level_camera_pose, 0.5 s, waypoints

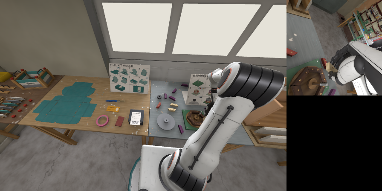R 482 643 351, -25 96 -12, 46 1 -89, 17, tips 21 47 176, 33 85 178, 8 85 178, -14 61 79, -31 59 72. Base. Camera 799, 0 76 65, 100 0 0
R620661338475596488546501411017t500500500i500500500m500500500r500500500l500500500 B500500500

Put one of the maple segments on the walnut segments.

R621673337474596488542500409002t500512497i499494498m500494498r500500499l501499501
